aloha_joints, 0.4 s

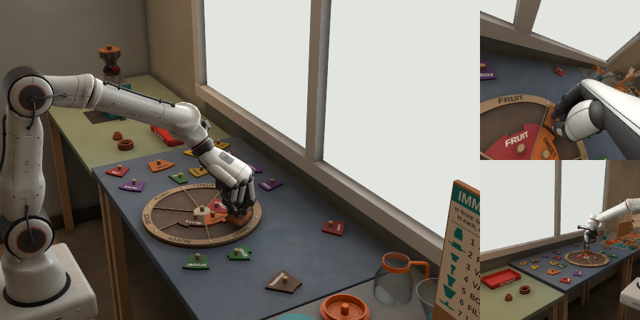R joints 1 3 114 -54 51 62, 608 -93 834, 1 1 -100, 64 -77 0, 3, tips 21 53 177, 34 76 178, 9 78 178, -14 60 82, -31 59 74. Torso joints 307. Base. Camera -115 -1390 1696, 45 78 -43, 87 -50 -1
[0.014, 0.058, 1.990, -0.945, 0.887, 1.078, 0.02, 0.021, 0.053, 0.177, 0.034, 0.076, 0.178, 0.009, 0.078, 0.178, -0.014, 0.060, 0.082, -0.031, 0.059, 0.074, 0.307, 0.000, 0.000, 0.000]

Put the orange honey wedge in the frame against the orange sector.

[0.014, 0.064, 1.989, -0.945, 0.892, 1.072, 0.00, 0.022, 0.060, 0.175, 0.033, 0.073, 0.177, 0.009, 0.076, 0.177, -0.014, 0.060, 0.082, -0.031, 0.059, 0.074, 0.307, 0.000, 0.000, 0.000]
